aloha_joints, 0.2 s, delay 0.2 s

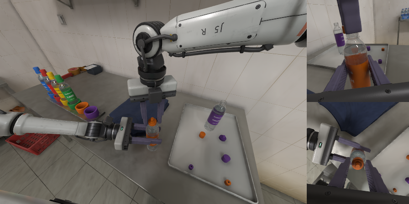R joints 124 -3 -107 83 -53 78 50, 390 82 206, 0 0 -100, 45 -89 0, 41. L joints 79 66 -118 118 -152 -25 32, 396 59 110, 25 -95 -17, -97 -25 0, 48. Torso joints 344. Base. Head 14 40. Camera 153 20 503, 74 18 -64, 24 -97 0
[1.380, 1.149, -2.058, 2.061, -2.657, -0.439, 0.567, 0.38, 2.165, -0.059, -1.873, 1.455, -0.928, 1.354, 0.877, 0.32, 0.344, 0.000, 0.000, 0.000, 0.239, 0.700]

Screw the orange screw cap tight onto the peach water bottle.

[1.382, 1.149, -2.059, 2.062, -2.658, -0.439, 0.570, 0.36, 2.054, -0.033, -1.746, 1.450, -1.063, 1.455, 0.019, 0.32, 0.344, 0.000, 0.000, 0.000, 0.242, 0.700]
